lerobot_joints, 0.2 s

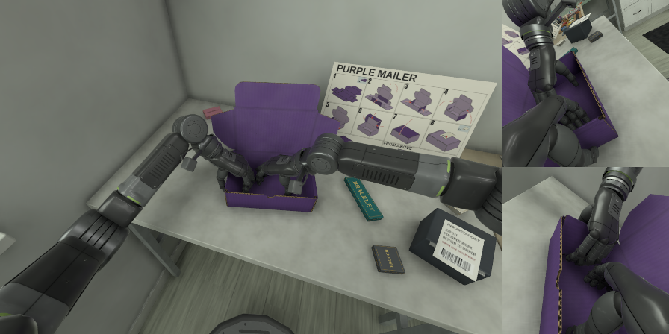R joints 81 35 -95 97 73 -41 7, 500 -42 18, 1 2 -100, 53 85 2, 79, tips 16 1 125, 21 94 125, 4 94 125, -12 95 122, -27 95 107. L joints 51 20 -38 81 75 -91 -49, 485 72 22, -11 1 -99, -1 100 1, 39, tips 15 -20 124, 21 -74 126, 4 -74 125, -12 -74 121, -28 -75 109. Torso joints 258. Base. Head 3 44. Camera 108 4 545, 67 4 -74, 5 -100 0
{"right_j1.pos": 81.1, "right_j2.pos": 35.3, "right_j3.pos": -94.7, "right_j4.pos": 96.5, "right_j5.pos": 73.5, "right_j6.pos": -41.1, "right_j7.pos": 6.8, "right_grip.pos": 82, "right_thumb_x.pos": 16.4, "right_thumb_y.pos": 0.7, "right_thumb_z.pos": 124.7, "right_index_x.pos": 21.2, "right_index_y.pos": 94.4, "right_index_z.pos": 125.4, "right_middle_x.pos": 4.1, "right_middle_y.pos": 94.1, "right_middle_z.pos": 125.2, "right_ring_x.pos": -12.2, "right_ring_y.pos": 95.1, "right_ring_z.pos": 121.7, "right_little_x.pos": -27.4, "right_little_y.pos": 94.7, "right_little_z.pos": 107.1, "left_j1.pos": 50.9, "left_j2.pos": 20.1, "left_j3.pos": -38.2, "left_j4.pos": 80.7, "left_j5.pos": 75.2, "left_j6.pos": -90.7, "left_j7.pos": -48.5, "left_grip.pos": 40, "left_thumb_x.pos": 15.0, "left_thumb_y.pos": -20.1, "left_thumb_z.pos": 124.2, "left_index_x.pos": 21.3, "left_index_y.pos": -74.4, "left_index_z.pos": 125.7, "left_middle_x.pos": 3.5, "left_middle_y.pos": -73.5, "left_middle_z.pos": 125.2, "left_ring_x.pos": -12.5, "left_ring_y.pos": -74.0, "left_ring_z.pos": 121.2, "left_little_x.pos": -27.7, "left_little_y.pos": -75.3, "left_little_z.pos": 109.1, "t1.pos": 257.6, "forward.pos": 0.0, "left.pos": 0.0, "turn_left.pos": 0.0, "pan.pos": 3.0, "tilt.pos": 44.0}

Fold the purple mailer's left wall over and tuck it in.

{"right_j1.pos": 80.0, "right_j2.pos": 35.6, "right_j3.pos": -94.9, "right_j4.pos": 96.6, "right_j5.pos": 72.2, "right_j6.pos": -39.5, "right_j7.pos": 7.3, "right_grip.pos": 66, "right_thumb_x.pos": 19.7, "right_thumb_y.pos": 10.7, "right_thumb_z.pos": 126.1, "right_index_x.pos": 21.2, "right_index_y.pos": 93.8, "right_index_z.pos": 125.8, "right_middle_x.pos": 4.1, "right_middle_y.pos": 94.2, "right_middle_z.pos": 125.2, "right_ring_x.pos": -12.1, "right_ring_y.pos": 95.3, "right_ring_z.pos": 121.7, "right_little_x.pos": -27.7, "right_little_y.pos": 96.0, "right_little_z.pos": 106.9, "left_j1.pos": 49.3, "left_j2.pos": 20.4, "left_j3.pos": -36.8, "left_j4.pos": 80.3, "left_j5.pos": 76.7, "left_j6.pos": -89.1, "left_j7.pos": -50.9, "left_grip.pos": 39, "left_thumb_x.pos": 15.0, "left_thumb_y.pos": -20.7, "left_thumb_z.pos": 124.8, "left_index_x.pos": 21.2, "left_index_y.pos": -73.4, "left_index_z.pos": 125.7, "left_middle_x.pos": 3.5, "left_middle_y.pos": -73.3, "left_middle_z.pos": 125.1, "left_ring_x.pos": -12.5, "left_ring_y.pos": -73.2, "left_ring_z.pos": 121.2, "left_little_x.pos": -27.8, "left_little_y.pos": -75.4, "left_little_z.pos": 109.1, "t1.pos": 257.3, "forward.pos": 0.0, "left.pos": 0.0, "turn_left.pos": 0.0, "pan.pos": 3.0, "tilt.pos": 44.0}
